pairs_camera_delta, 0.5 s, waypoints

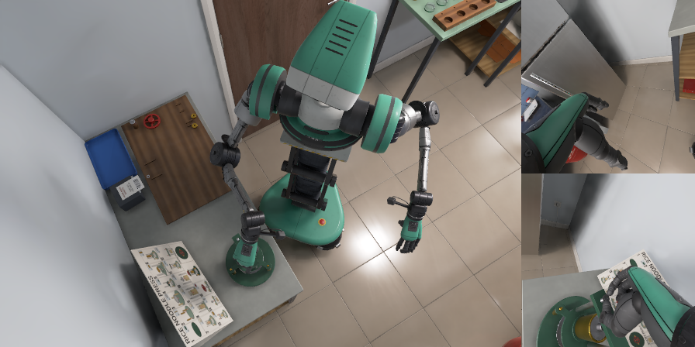R -34 323 1319, 5 39 92, -30 89 -36, 3, tips 18 33 107, 19 58 108, 6 44 67, -10 41 60, -22 40 54. L 575 258 1475, 5 37 93, 18 -92 36, 96, tips 15 12 123, 21 -101 126, 4 -106 126, -13 -107 122, -28 -104 102. Base. Camera 1609, -5 -39 -92

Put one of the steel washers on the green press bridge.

R: position x=-1 y=+1 z=+2 grip=-3 thumb thumb_x=+0 thumb_y=+2 thumb_z=-1 index index_x=+0 index_y=-3 index_z=-1 middle middle_x=+0 middle_y=+0 middle_z=-1 ring ring_x=+0 ring_y=+0 ring_z=+0 little little_x=+0 little_y=+0 little_z=+0 | L: position x=+0 y=+0 z=+0 thumb thumb_x=+0 thumb_y=+0 thumb_z=+0 index index_x=+0 index_y=-4 index_z=-1 middle middle_x=+0 middle_y=+0 middle_z=+0 little little_x=+0 little_y=+0 little_z=+0 | base forward=+0 left=+0 turn_left=+0.0
